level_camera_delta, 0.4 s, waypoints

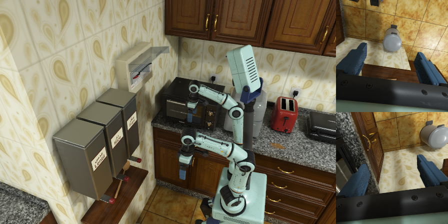R 167 942 1283, 0 100 0, -37 0 -93, 94. L 97 941 821, 0 100 0, -37 0 -93, 94. Camera 2135, 0 58 82, 100 -1 0

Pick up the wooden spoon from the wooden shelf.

R498445501500500501500 L498446501500500500500
